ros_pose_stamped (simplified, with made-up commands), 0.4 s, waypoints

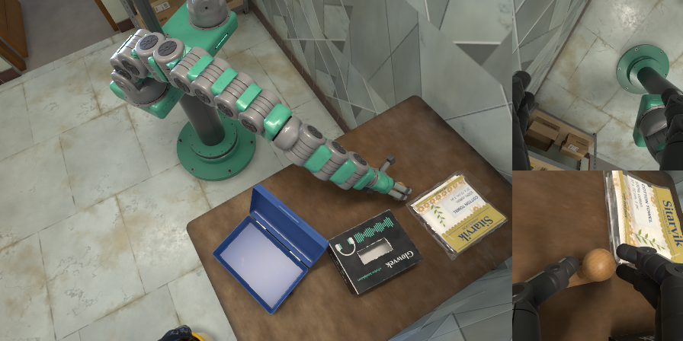R 1010 -129 61, 65 40 -65, 76 -44 49, 37, tips 0 -28 146, 12 27 147, -12 27 147. L 343 486 407, 0 0 -100, 0 -100 0, 126, tips 0 75 145, 12 -74 147, -12 -74 147. Camera 860 -582 956, -28 29 -91, 85 51 -10
right_pose: {position: {x: 1.0099, y: -0.1289, z: 0.0608}, orientation: {x: 0.737, y: 0.530, z: 0.418, w: 0.029}}
right_gripper: {position: 0.0373}
right_thumb: {thumb_x: 0.0000, thumb_y: -0.0277, thumb_z: 0.1456}
right_index: {index_x: 0.0115, index_y: 0.0267, index_z: 0.1467}
right_middle: {middle_x: -0.0115, middle_y: 0.0267, middle_z: 0.1467}
left_pose: {position: {x: 0.3427, y: 0.4864, z: 0.4067}, orientation: {x: 1.000, y: 0.000, z: 0.000, w: 0.000}}
left_gripper: {position: 0.1261}
left_thumb: {thumb_x: 0.0000, thumb_y: 0.0752, thumb_z: 0.1454}
left_index: {index_x: 0.0115, index_y: -0.0741, index_z: 0.1465}
left_middle: {middle_x: -0.0115, middle_y: -0.0741, middle_z: 0.1465}

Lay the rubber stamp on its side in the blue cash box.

right_pose: {position: {x: 1.0118, y: -0.1285, z: 0.0620}, orientation: {x: 0.736, y: 0.528, z: 0.421, w: 0.031}}
right_gripper: {position: 0.0223}
right_thumb: {thumb_x: 0.0000, thumb_y: -0.0197, thumb_z: 0.1456}
right_index: {index_x: 0.0115, index_y: 0.0188, index_z: 0.1467}
right_middle: {middle_x: -0.0115, middle_y: 0.0188, middle_z: 0.1467}
